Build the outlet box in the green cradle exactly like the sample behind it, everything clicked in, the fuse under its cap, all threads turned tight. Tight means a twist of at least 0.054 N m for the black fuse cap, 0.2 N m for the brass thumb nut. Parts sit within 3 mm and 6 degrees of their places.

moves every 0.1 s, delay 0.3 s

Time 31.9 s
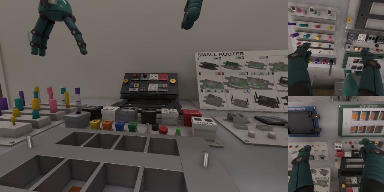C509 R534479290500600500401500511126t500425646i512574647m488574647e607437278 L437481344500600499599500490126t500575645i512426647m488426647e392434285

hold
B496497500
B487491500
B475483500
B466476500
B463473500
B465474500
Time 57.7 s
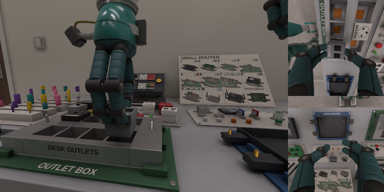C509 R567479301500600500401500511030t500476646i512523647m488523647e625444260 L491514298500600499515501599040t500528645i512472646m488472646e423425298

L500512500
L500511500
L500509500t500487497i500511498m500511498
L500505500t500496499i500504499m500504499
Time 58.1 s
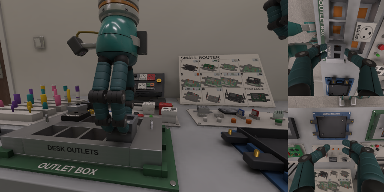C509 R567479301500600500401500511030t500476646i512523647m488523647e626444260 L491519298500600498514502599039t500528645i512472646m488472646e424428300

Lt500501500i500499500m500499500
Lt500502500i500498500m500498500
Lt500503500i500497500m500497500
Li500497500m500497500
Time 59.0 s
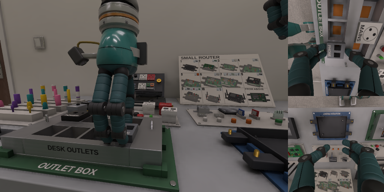C509 R567479301500600500401500511030t500476646i512523647m488523647e626444260 L491522298500600498514502599048t500532645i512468646m488468647e425429301

L501488509505500500500e499490494
L502494515e499499499
L502502512e501503502
L501508506
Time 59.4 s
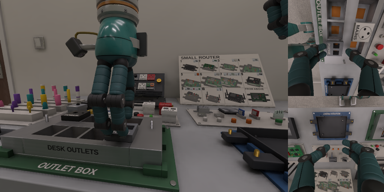C509 R567479301500600500401500511030t500476646i512523647m488523647e625444260 L492517300500600504514496599049t500534645i512468646m488467647e425426299

L501511502
L500513501
L500513501i500499501
hold
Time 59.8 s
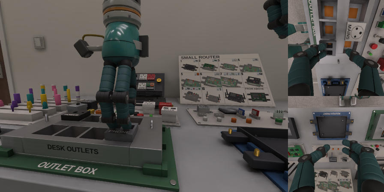C509 R567479301500600500401500511030t500476646i512523647m488523647e625444260 L492518303500600504514496599049t500534645i512467646m488467646e425426299

L501511502501500499500m500498502
Li500497502
Li500497503m500498503
L501510501
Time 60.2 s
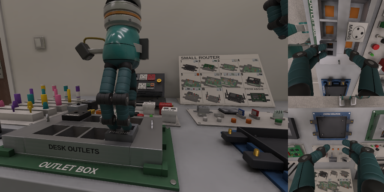C509 R567479301500600500401500511030t500476646i512523647m488523647e626444260 L492519303500600502515498599048t500534645i512468645m488468645e425428300

L501505501m500498503
L501498502t500502500i500496503m500496503
L501490504i500495502
L502484508t500501500i500497501
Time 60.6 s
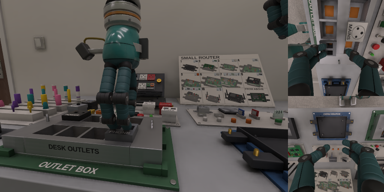C509 R567479301500600500401500511030t500476646i512523647m488523647e626444260 L492519303500600501515499599049t500534645i512468646m488468646e425428300

L506488523501499500500i500501499m500501499
L509496539m500502498e511506507
L511500546499499501500e514510510
L511500548499499500500i500501499e516513511
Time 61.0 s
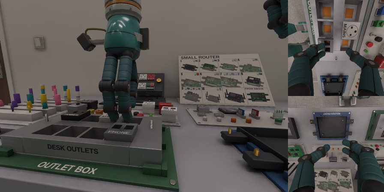C509 R567479301500600500401500511030t500476646i512523647m488523647e625444260 L493514307501600503515497599054t500535645i512464648m488464649e424426299

L511501547499499500500e518514511
L511500546499499500500e521513510
L512500546499499500500
L511501547499499500500
